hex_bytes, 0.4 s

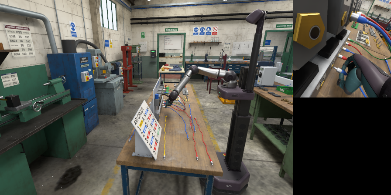R 196 654 1647, -35 93 5, 14 0 99, 2, tips 19 34 106, 18 57 107, 6 46 62, -10 44 56, -22 42 51. Base. Camera 709, -1 31 95, 100 2 0

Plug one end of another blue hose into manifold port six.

8697FA7F380788D7FBFFF800800800800800800800800800800800800800800800800800800
